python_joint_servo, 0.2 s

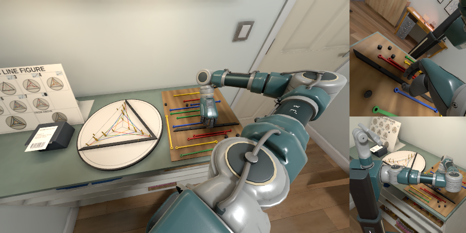R joints 80 100 -95 108 116 -104 -134, 229 -421 44, -5 4 -100, -79 60 6, 16, tips 15 31 124, 24 62 125, 6 63 125, -10 40 66, -21 39 59. Torso joints 632. Base. Head -45 51. Camera 104 -59 527, 44 -44 -78, -71 -71 0
arm.servo_j([1.394, 1.744, -1.659, 1.891, 2.017, -1.816, -2.340])
arm.gripper.move(0.016)
arm.move_thumb(0.015, 0.031, 0.124)
arm.move_index(0.024, 0.062, 0.125)
arm.move_middle(0.006, 0.063, 0.125)
arm.move_ring(-0.010, 0.040, 0.066)
arm.move_little(-0.021, 0.039, 0.059)
torso.move(0.632)
base.move(0.000, 0.000, 0.000)
head.move(-0.784, 0.892)

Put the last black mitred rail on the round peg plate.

arm.servo_j([1.373, 1.732, -1.682, 1.879, 2.003, -1.777, -2.360])
arm.gripper.move(0.017)
arm.move_thumb(0.015, 0.030, 0.124)
arm.move_ring(-0.010, 0.040, 0.065)
head.move(-0.782, 0.891)
